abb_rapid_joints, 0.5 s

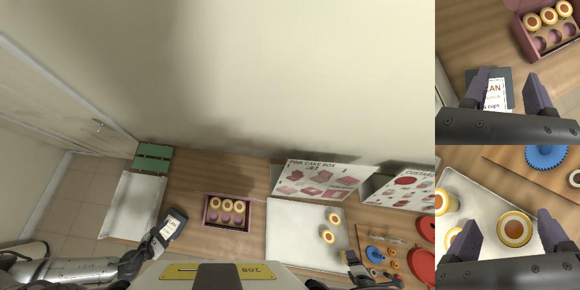R joints -34 71 -72 78 -54 -56 22, -52 -660 93, 43 -49 -76, -84 -53 -14, 80. L joints 0 68 -95 131 -58 -44 -96, 102 212 202, 52 -49 -71, -69 -73 0, 50. Torso joints 749. Base. Head 0 69. Camera 216 0 932, 36 0 -93, 0 -100 0
T_ROB_R: MoveAbsJ [-33.6,71.2,-72.0,78.3,-54.2,-56.4,21.5], vmax, fine, tool0;
T_ROB_R: g_MoveTo 79.7;
T_ROB_L: MoveAbsJ [0.0,68.3,-95.4,131.1,-58.0,-44.4,-95.8], vmax, fine, tool0;
T_ROB_L: g_MoveTo 49.7;
Set_torso [748.6];
Set_base [0.0,0.0,0.0];
Set_head [0.0,68.7];

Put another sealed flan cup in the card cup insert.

T_ROB_R: MoveAbsJ [-30.5,65.3,-71.6,68.8,-56.6,-51.8,22.9], vmax, fine, tool0;
T_ROB_L: MoveAbsJ [0.0,68.3,-95.3,131.0,-58.0,-44.4,-95.8], vmax, fine, tool0;
